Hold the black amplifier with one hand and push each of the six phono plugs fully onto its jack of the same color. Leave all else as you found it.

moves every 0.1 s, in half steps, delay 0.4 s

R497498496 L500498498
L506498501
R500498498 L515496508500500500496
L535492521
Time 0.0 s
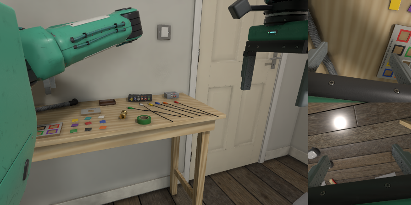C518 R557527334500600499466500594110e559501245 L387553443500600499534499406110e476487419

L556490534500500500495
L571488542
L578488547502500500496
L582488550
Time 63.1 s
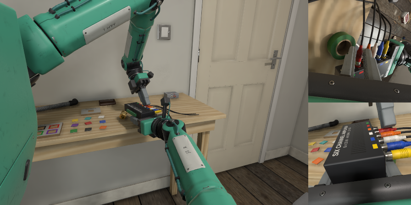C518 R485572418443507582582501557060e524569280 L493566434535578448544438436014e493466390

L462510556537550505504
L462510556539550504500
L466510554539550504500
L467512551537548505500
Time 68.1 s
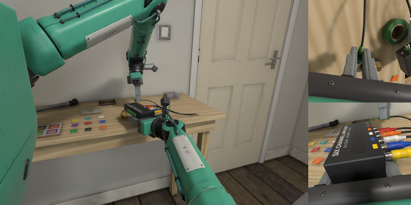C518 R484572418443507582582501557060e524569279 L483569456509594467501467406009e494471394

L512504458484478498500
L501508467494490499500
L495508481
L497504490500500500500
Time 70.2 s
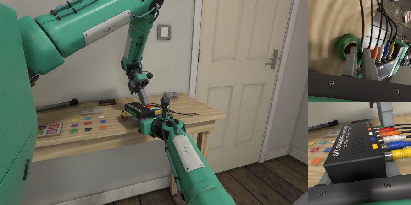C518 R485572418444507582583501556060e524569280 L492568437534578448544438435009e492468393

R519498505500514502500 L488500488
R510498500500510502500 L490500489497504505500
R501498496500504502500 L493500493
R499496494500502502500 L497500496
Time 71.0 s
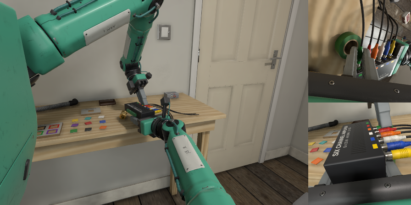C518 R485572418443506582582501557060e524569280 L491568436535578448545438436009e492468393

hold
L500496500502500500510
L500496500502500500505
hold
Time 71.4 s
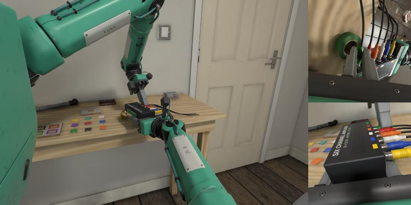C518 R485572418444507582583501556060e525568279 L491569436534578448545438436009e493469393

hold
L498496498
L496490503
L493482505500500500503
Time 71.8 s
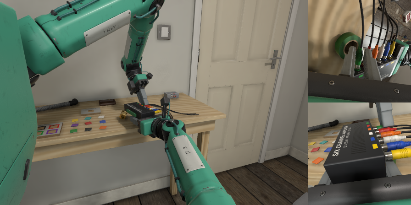C518 R484572418443507582582501557060e524569279 L491568436534578448545438436014e493469393

L487464508502504500500
L485450506506512497509
L487458492516534496500
L489474477525554494509e512476458
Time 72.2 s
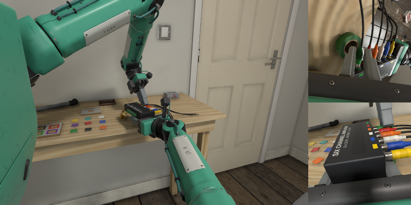C518 R485572418443507582582501557060e524569279 L491567437534578448545438436016e492468393

L489484469529564494500e516476447
L489488467529566494510e517476441
L489490469531566493500
L490492471531566491510
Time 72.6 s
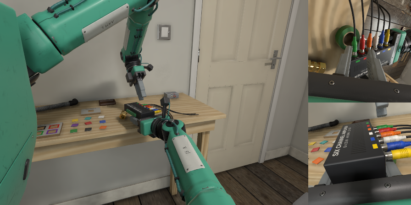C518 R484572418443507582582501557060e524569279 L488560437527582449531443424035e492464390

L490494471529564494500
L492496471529564494510e504474433
L492498471529566494500e496470436
L492500473531566491510
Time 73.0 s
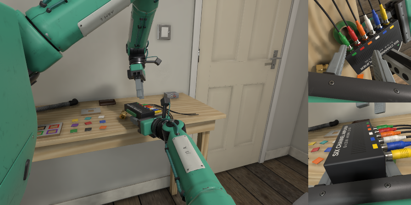C518 R484572418443506582582501557060e524569279 L486558431509592461486462408054e495458376

L494502473531564491500
L496502474529560494500
L498498484518538497500
L497496492506514499500
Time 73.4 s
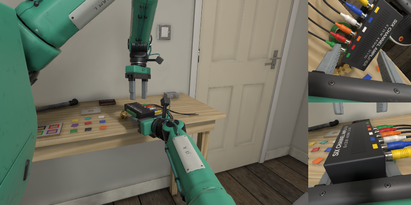C518 R484572418443506582582501557060e524569279 L485558425499598480441484421074e495451361

hold
hold
L500498498
hold
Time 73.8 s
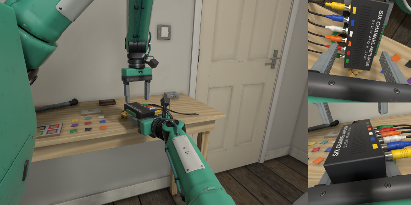C518 R484572418443506582582501557060e524569279 L484558421499600497417498445075e493445350

hold
hold
hold
hold
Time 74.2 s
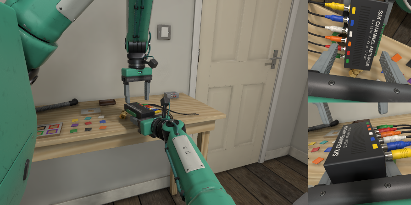C518 R484572418443507582582501557060e524569279 L484558422500600497416498445075e492445350

hold
L501500494
L502506490500498500497
L503512481
L505518477502498502500e507508493
L503524481e508510501
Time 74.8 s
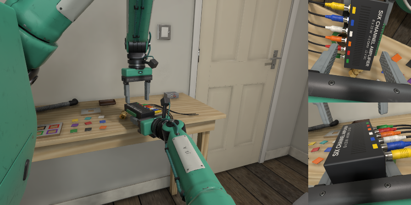C518 R485572418443507582582501557060e524569279 L484558422500600497416498445075e492445350

L500524490
L499516496
hold
hold
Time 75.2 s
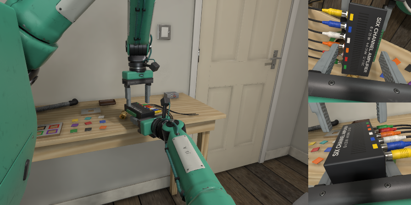C518 R485572418443507582582501557060e524569279 L485561419499600498417498444072e493446348

L497496496500500500460
L497496496500500500460
L500498498500500500460
L500498498500500500490
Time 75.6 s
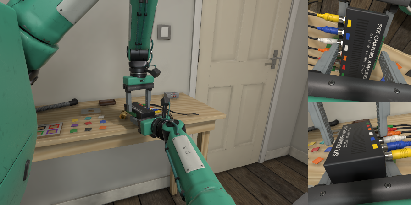C518 R485572418443507582582501557060e524569279 L486565418499600498417498444072e494447350

L498498498500500500490
L497496496500500500490
hold
hold
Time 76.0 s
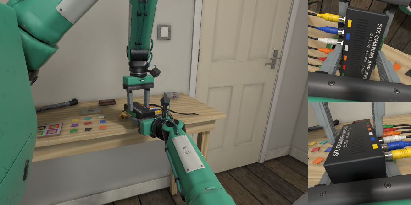C518 R484572418443507582582501557060e524569279 L486565418499600498417498444059e494447350

hold
hold
hold
R498496498500500500525
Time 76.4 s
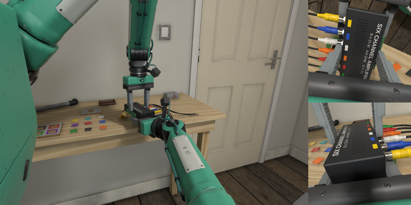C518 R484572418443506582582501557060e524569279 L485565418499600498417498444059e494447350

hold
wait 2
R503498493
R506500487
R515500476 L500496498
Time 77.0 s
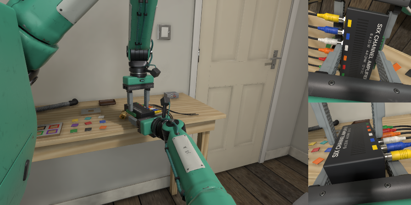C518 R484571418443507582582501557083e524569280 L485565418499600498417497444059e494447350

R523500462
R536500444 L500490498
R548498426 L498480500
R554490417 L498460502502502500500
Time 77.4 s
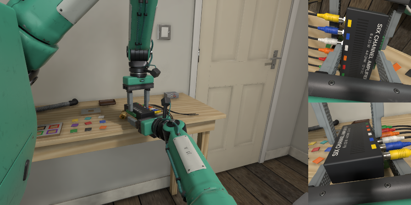C518 R485572417443507582582501557085e525569279 L485565418498600498417497444059e495447350

R554480415 L499440504502506498500
R553470419 L499424508500506498500
R548464426 L497420509500506500500
R539468439 L498420512500508500500e479478479
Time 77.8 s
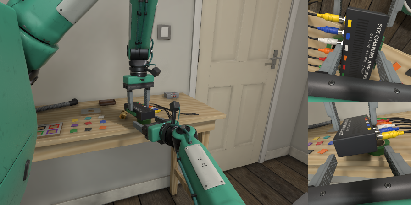C518 R493572406443507582582501557085e532571267 L485564418498600498417497444059e494447349

R526476458 L500420516500508500500e478478489
R513486476 L500428530500516500500
L503442546502528500500
L505460560502538498500
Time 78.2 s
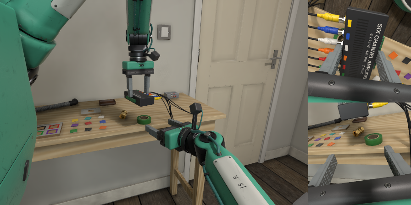C518 R505567389443507582582501557085e542569250 L485549420499600498415498447059e490442343

L508478568500546498500
R500498498 L508490570500548498500
L509494572502546498500e479500578
L509498572502546498500e477504578
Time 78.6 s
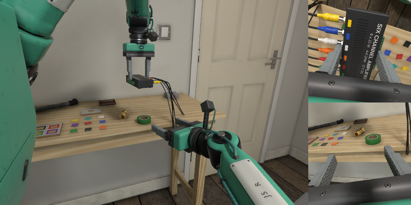C518 R509564383443507582582501557085e545567245 L486535426498600498409498459059e485438344

L506502570502546498500e479508578
L502510570502548500500e480514580
L497518573502550500500
L493528574500552498500
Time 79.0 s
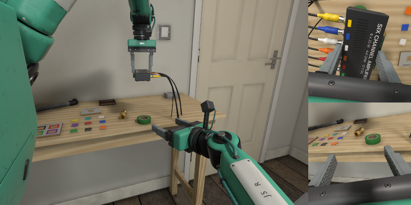C518 R509564383443507582582501557085e545567245 L488532442499600498400499493059e481436359

L489534572500554498500
L484540569500554498500
L482544567502554498500
L484546567502554498500
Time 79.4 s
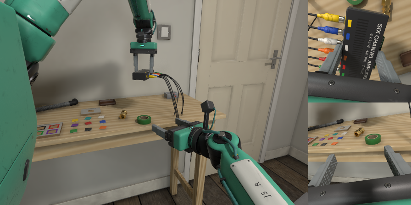C518 R509564383443507582582501557085e545567245 L489535459498600499405499530059e475439376

L484544567500552498500
L484544567500552498500e500564567
L484544567502554498500e520574554
L486544567502554498500e516580554
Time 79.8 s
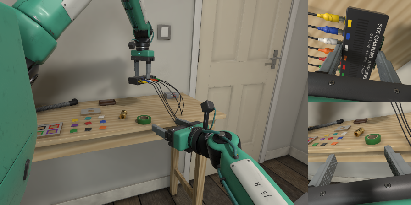C518 R509564383443507582582501557085e545567245 L486545475499600499424500566059e469445394

L484544567500554498500e508584555
L485546561500546498500e510588551
L487548550502534498500e514586540
L493548537502520500500e519584530
